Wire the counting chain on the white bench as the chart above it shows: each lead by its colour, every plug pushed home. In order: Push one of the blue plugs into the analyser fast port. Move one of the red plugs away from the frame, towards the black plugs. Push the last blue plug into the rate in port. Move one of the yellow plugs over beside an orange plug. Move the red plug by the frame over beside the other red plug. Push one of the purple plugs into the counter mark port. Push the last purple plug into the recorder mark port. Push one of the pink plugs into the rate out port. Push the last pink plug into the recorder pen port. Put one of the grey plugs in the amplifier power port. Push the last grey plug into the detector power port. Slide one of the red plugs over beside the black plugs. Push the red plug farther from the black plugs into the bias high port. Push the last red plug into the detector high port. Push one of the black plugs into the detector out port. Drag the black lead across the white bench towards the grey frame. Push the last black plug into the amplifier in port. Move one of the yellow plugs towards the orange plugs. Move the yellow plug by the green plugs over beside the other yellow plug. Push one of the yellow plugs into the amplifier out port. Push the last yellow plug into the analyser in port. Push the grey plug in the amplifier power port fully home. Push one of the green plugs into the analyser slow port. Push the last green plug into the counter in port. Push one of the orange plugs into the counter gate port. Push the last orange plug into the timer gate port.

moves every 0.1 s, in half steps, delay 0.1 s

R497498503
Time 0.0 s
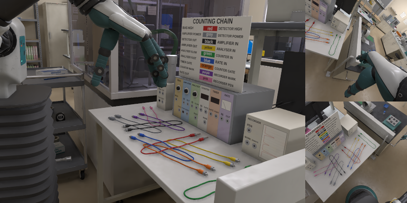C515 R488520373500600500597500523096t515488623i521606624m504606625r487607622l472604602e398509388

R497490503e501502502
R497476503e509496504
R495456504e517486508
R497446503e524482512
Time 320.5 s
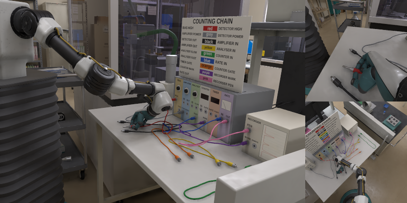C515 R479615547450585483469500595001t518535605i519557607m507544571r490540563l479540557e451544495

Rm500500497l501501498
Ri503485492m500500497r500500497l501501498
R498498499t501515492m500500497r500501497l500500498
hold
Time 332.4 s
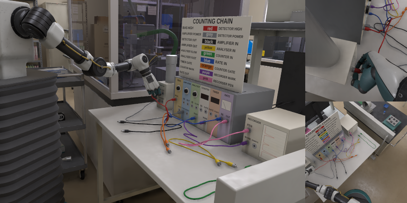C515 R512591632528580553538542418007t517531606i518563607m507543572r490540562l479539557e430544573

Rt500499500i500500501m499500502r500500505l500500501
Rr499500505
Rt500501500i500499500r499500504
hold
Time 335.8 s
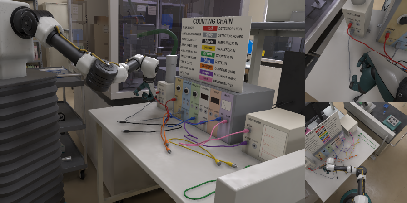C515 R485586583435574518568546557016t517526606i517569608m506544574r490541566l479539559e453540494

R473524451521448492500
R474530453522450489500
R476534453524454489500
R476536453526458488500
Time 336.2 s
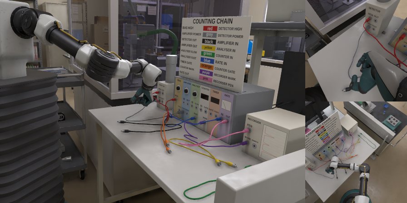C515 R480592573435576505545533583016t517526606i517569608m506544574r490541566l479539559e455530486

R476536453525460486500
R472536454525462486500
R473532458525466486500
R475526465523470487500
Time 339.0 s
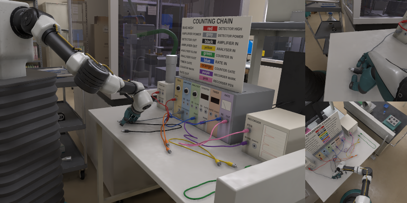C515 R465614563447585504507500600014t518526606i517568607m506544574r490540566l479539559e447539481

Ri500496500
Ri500496500
Rt499501500i500496500
Rt499503500i500496500
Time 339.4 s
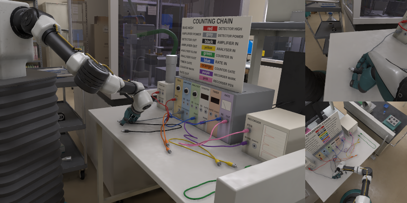C515 R466614563447585504507500600007t518531606i518562607m506544574r490540566l479539559e447539481

Ri500496501
Rt499504501i500496501
Rt500499500i500500501
Rt500506497i501494497m500500499r500500499l500500499
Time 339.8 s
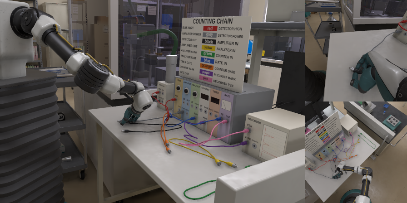C515 R466614563447585504507500600004t518533606i518559608m506544574r490540566l479539559e447539481

Rt501512494i502489493m500500497r500500497l501500497
Rt501517492i503485491
Rm500500497r500500497l501501497
Rm500500497r500500497l501500498
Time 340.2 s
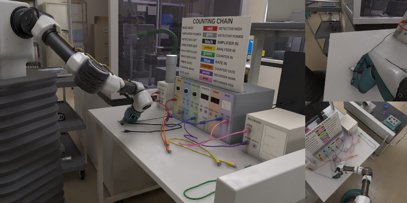C515 R466615563447585504507500600001t518535605i519557607m506544572r490540564l479539557e447539481

Rm500500497l500500498
Rm500500497r500500497l500500498
hold
Rm500500497r500500497l500501498
hold
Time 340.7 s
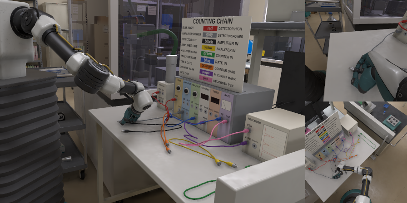C515 R466615563447585504507500600000t518535605i519558607m506544567r491540559l479540553e447539481

R498496501t501513493i502486493m500500497r499501498l500501498
R498492501i502487493
R495486504500502500500t501510495i501489494m500501498r500501499l500501499
R489478512t501506497i499493496m500501498r500501499l500501499
R478474525500502500500t501504498i499494497
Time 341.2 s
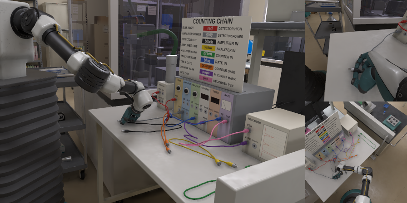C515 R465614563447585504508500600001t517535606i521558608m506544564r490541557l478541551e448537480

R465476537500504500500i501495497r500501499
R454478551500506500500r500501499
R444480564500508500500
R445482574500510500500
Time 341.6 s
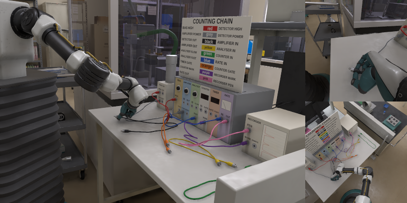C515 R459609569447584505510500599002t517534606i518558608m506545562r490542556l478542551e447538479

R446484580500514500500
R455484582499518498500
R462486586501520498500
R467488589502522499500
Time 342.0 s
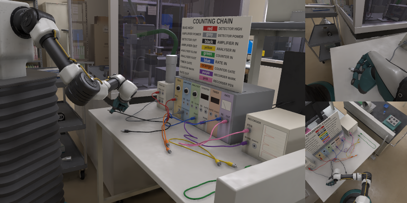C515 R449606585447584510519500598002t517534606i518558607m506545562r490542556l478542551e436553485

R470488590500522500500i501495498
R472488589499524498500t501506497i501494497
R472488591499524498500
R478484583498526501500t501507497i501493497
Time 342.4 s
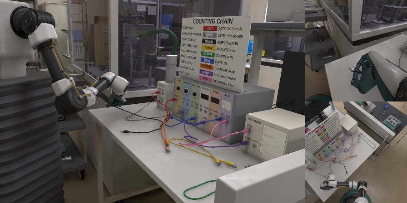C515 R443604604450584519535500594002t517534606i518558608m506545562r490542556l478542551e420570502

R492478573495530504500t502508496i502492496
R514470556492536507500t502510495i502491495
R535460542489544512500t502511494i502490494
R554450528489550514500t501509496i501491495
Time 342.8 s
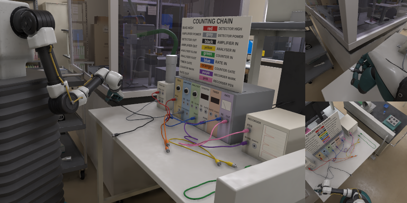C515 R442600619452584526554504584002t518534606i519558608m506545562r490542556l478542551e408576521

R563444517489554514500t501508497i501492496
R567444510489556512500t501509496i502491495
R566448506491558511500t501510495i502490495
R564456504493560512500t501512494i502489494
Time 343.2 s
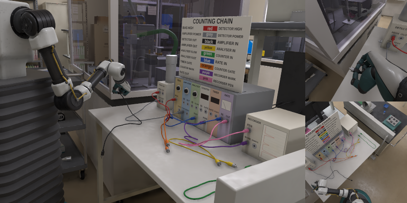C515 R455590623456582537579516559002t518534606i519558607m506545562r490542556l478542551e411575530

R563464501494560514500
R560474499496558514500i502488494
R560484499497558511500
R558492498497558511500
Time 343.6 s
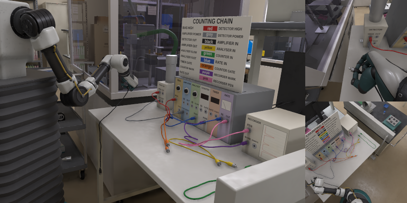C515 R469583624466580550594527521001t518535606i518557608m506545562r490542556l478542551e416572537

R557496496497560511500
R555496495497560511500
R553496495498560509500
R553494495498560509500t501511495i502490494
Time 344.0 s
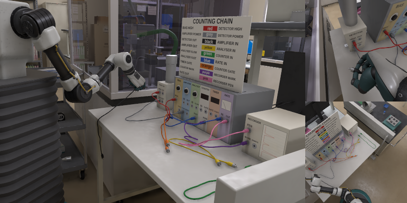C515 R481582624483578560592535481001t518534606i518557608m506545562r490542556l478542551e418569543

R553496495498560507500t502512494i503489493
R557502494499560504500i503488493
R558514493501560504500
R558522491503556503500t502509496i494492496
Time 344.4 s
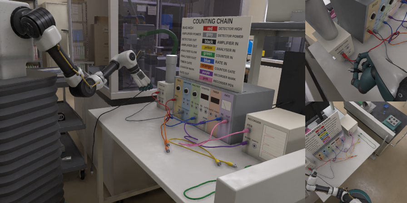C515 R494583623504578562574539445001t517534606i526556607m506545562r490542556l478542551e421565552

R553526489504550501500t503508496i493494496r499501500
R542524488502540501500t504509495i495492495
R530518489502528499500t503506497i499495497
R517508493502516499500i501494497
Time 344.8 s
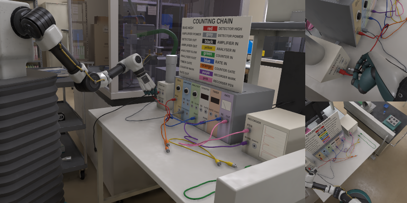C515 R506589621524577559550542424002t518534606i519557608m506545562r490543556l478542551e425560557

R505504496
Ri501494497
hold
hold
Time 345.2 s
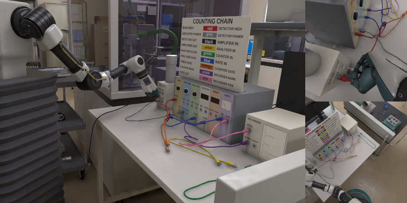C515 R509590620529577557544543421002t519534606i518558608m506545562r489543556l478542551e426558558

hold
hold
hold
hold
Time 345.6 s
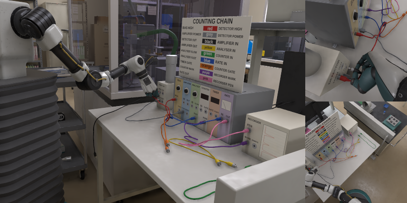C515 R509590620528577557544543421002t519534606i518558608m506545562r489543556l478542551e426558558

hold
hold
hold
hold
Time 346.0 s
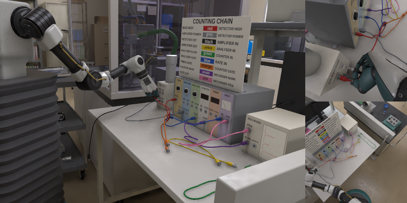C515 R509590620528577557544543421002t519534606i518558608m506545562r489543556l478542551e426558558

hold
hold
hold
hold
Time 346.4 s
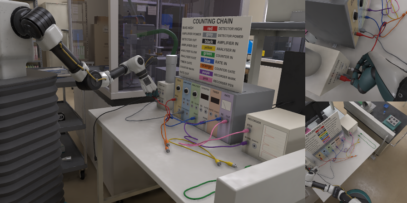C515 R509590620528577557544543421002t519534606i518558608m506545562r489543556l478542551e426558558

hold
hold
Rt500506498i501494496
hold
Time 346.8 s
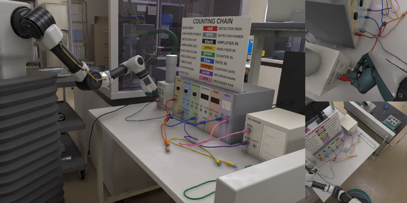C515 R509590620528577557544543421002t519534606i518558608m506545562r489543556l478542551e426558558

hold
hold
hold
hold
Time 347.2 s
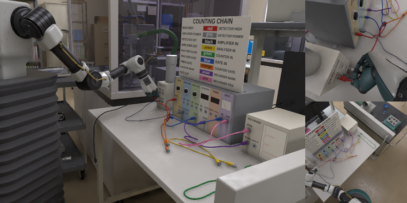C515 R509590620528577557544543421002t518534606i518558608m506545562r489543556l478542551e426558558

hold
hold
hold
hold
